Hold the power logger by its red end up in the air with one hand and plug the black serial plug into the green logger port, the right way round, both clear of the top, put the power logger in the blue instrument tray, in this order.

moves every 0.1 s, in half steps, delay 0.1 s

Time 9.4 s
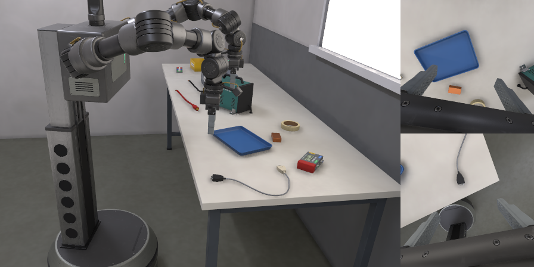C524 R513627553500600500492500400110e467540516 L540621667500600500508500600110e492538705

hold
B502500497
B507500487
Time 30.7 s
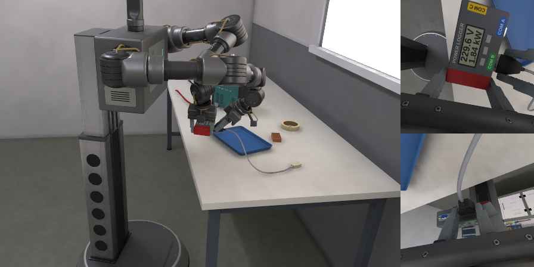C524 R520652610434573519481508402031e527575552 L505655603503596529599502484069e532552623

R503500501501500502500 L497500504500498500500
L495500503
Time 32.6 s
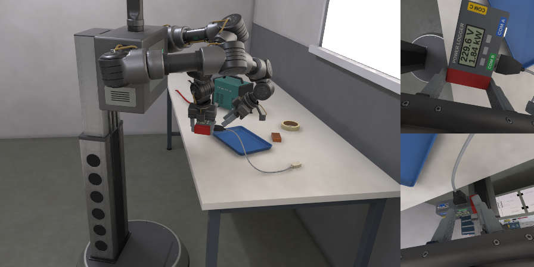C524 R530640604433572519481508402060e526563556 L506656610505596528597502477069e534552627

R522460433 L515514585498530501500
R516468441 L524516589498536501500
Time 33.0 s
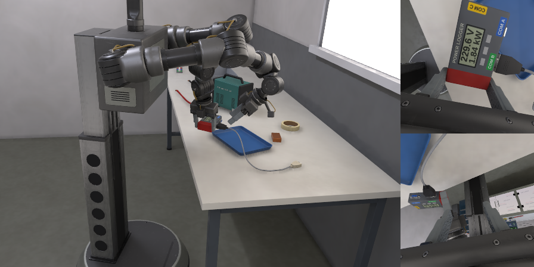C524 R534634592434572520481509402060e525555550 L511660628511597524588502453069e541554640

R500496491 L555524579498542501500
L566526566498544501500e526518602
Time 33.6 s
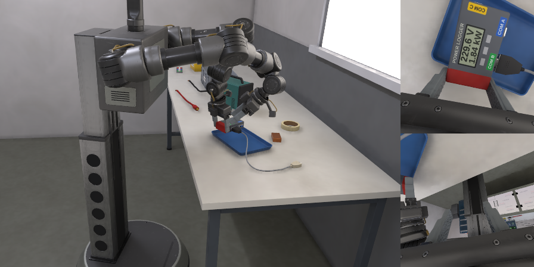C524 R534633591433572519481508402060e525555550 L533668645517598513558501418069e548561673

L542508502499518498500
L522504499499508498500e500516525
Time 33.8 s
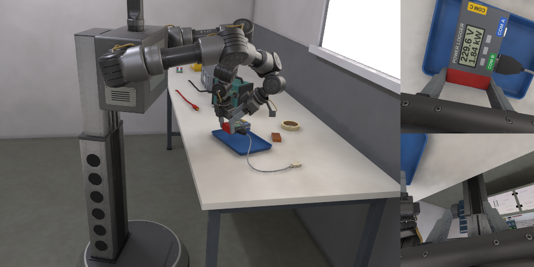C524 R534633591433572519481508402060e525555550 L538669646518598512552500414069e548562678

Le501512513
L502498499
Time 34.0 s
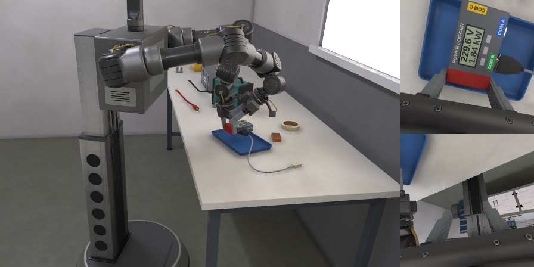C524 R534633591433572519481508402060e525555550 L539670646519598511551500414069e548564680

hold
hold
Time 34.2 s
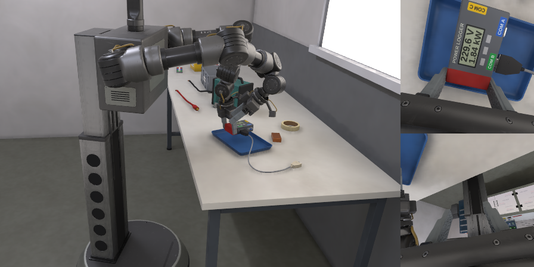C524 R534633591433572519481508402060e525555550 L539670646519598511551500414069e548564680

hold
hold
L502508499500502500500
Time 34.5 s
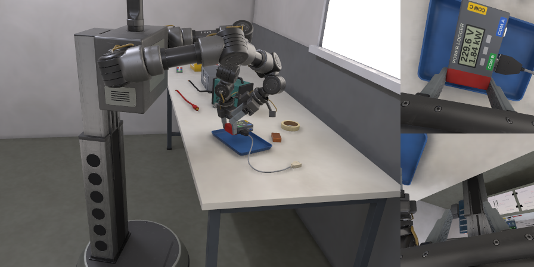C524 R534633591433572519481508402060e525555550 L539670646519598511551500414069e548564680

L504520498500504500500
L502532499
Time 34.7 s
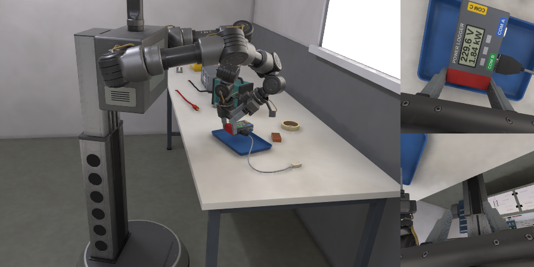C524 R534633591433572519481508402060e525555550 L540671645518598511550500413069e548566680

L502536499e502540504
L500536500e501548511
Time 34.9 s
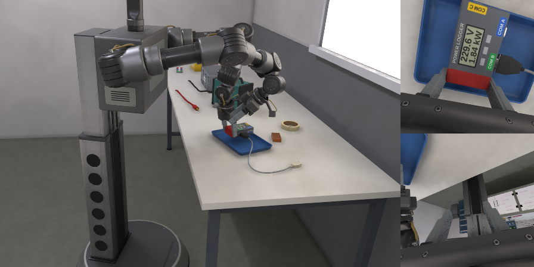C524 R534633591433572519481508402060e525555550 L540675645518598511549500413069e548570680

Re500496500 L500528500e500542512
R500498500e500496500 L500518500e500524504
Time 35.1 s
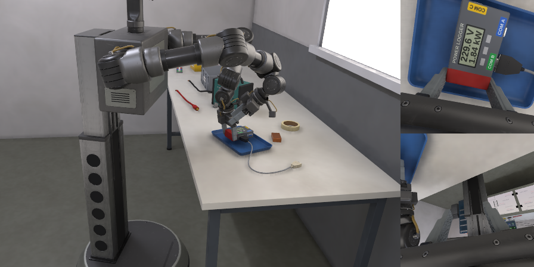C524 R534633591433572519481508402060e525554550 L540678645518598511549500413069e548575682

Re499502498 L498514501e500516500
Le500500500
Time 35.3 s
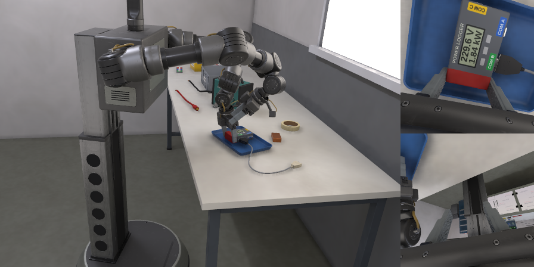C524 R534633591433572519481508402060e525555550 L540681645518598510549500413069e548577682

hold
L500500500499500498500
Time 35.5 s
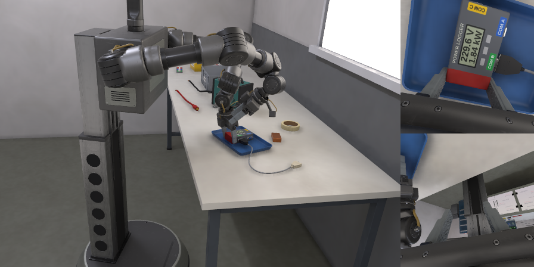C524 R534633590433572519481508402060e525554550 L540681645519598511549500413069e548577682

hold
hold
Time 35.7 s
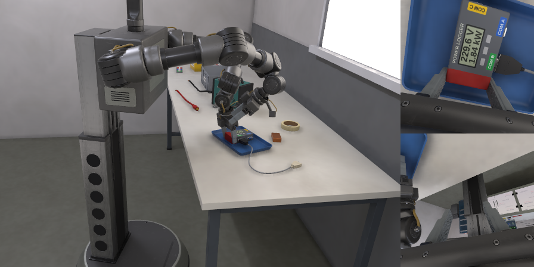C524 R534633591433572519481508402060e525554550 L540681645519598510549500413069e548577682

L500502500500500500514
hold
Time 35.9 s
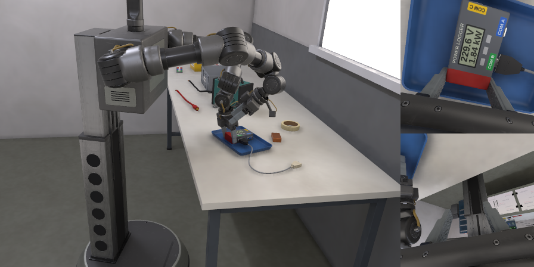C524 R534633591433572519481508402060e525554550 L540681645519598510549500413069e548577682

hold
hold
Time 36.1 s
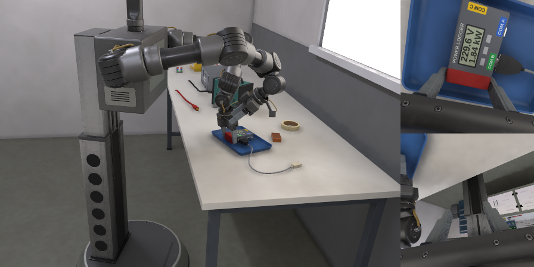C524 R534633591433572519481508402060e525555550 L540681645519598510549500413083e548577682

hold
L500498500
L500490500
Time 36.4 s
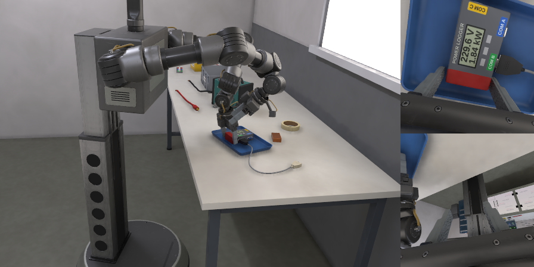C524 R534633591433572519481508402060e525555550 L540681645519598510549500413083e548577682

L497474499
L496452497
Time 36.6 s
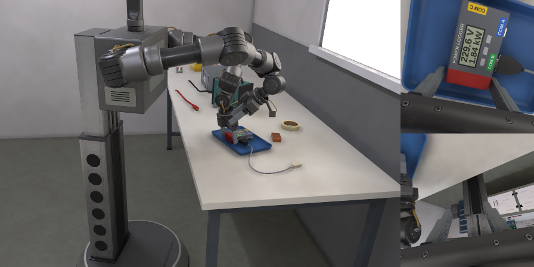C524 R534633591433572519481508402060e525555550 L540680645519598510549500413083e548575682

L496434497
L494422497500500500526
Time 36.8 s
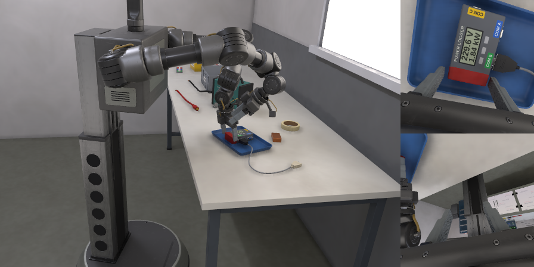C524 R534633591433572519481508402060e525554550 L540674645519598510549499413083e548570682

L491418496e492424498
L490420494e489422492
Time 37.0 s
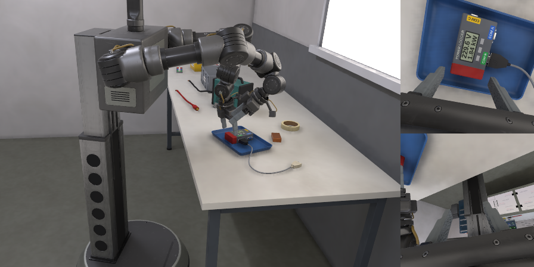C524 R534633591433572519481508402060e525555550 L539666645519598510549499413083e547562682

L490424494
L490436494
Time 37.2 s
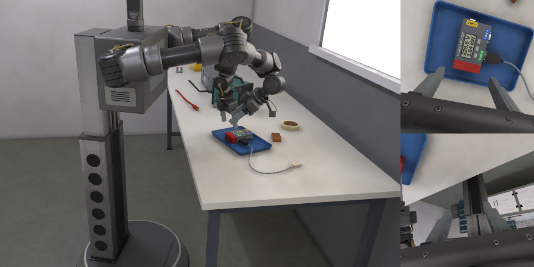C524 R534633591433572519481508402060e525554550 L538657644519598510549499413083e546554682

L494456497
L496476497
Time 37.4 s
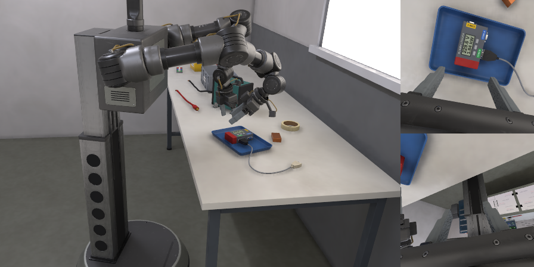C524 R534633591433572519481508402060e525554550 L537651644519598510549499413090e545549682

hold
L500498500
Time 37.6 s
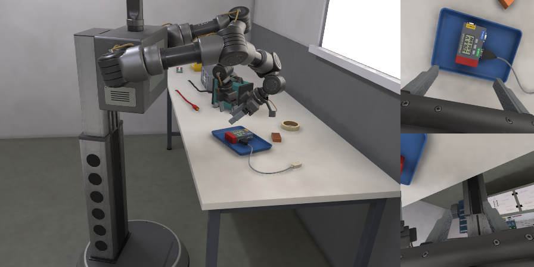C524 R534633591433572519481508402060e525554550 L537649643519598510549499413109e545548682

hold
hold
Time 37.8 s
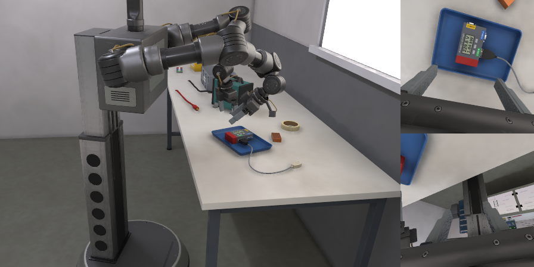C524 R534633591433572519481508402060e525554550 L537649644519598510549499413109e544548682

hold
hold
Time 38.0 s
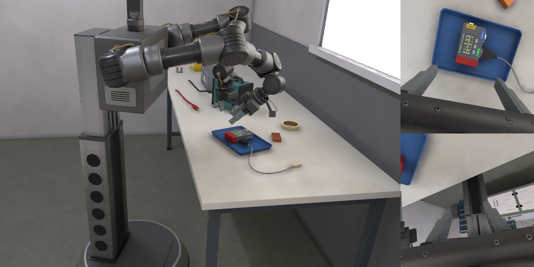C524 R534633591433572519481508402060e525554550 L537649644519598510549499413109e544548682

hold
hold
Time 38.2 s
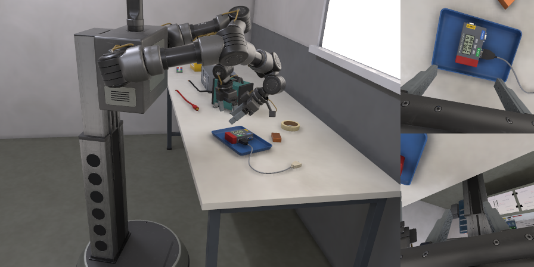C524 R534633591433572519481508402060e525554550 L537649644519598510549499413109e544548682

hold
hold
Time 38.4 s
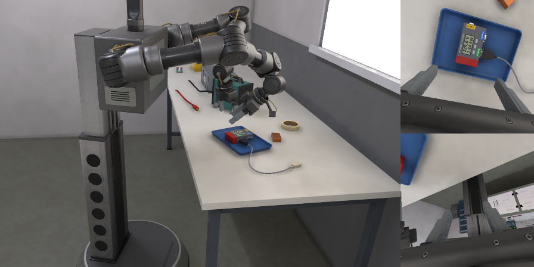C524 R534633591433572519481508402060e525554550 L537649644519598510549499413109e544548682

done
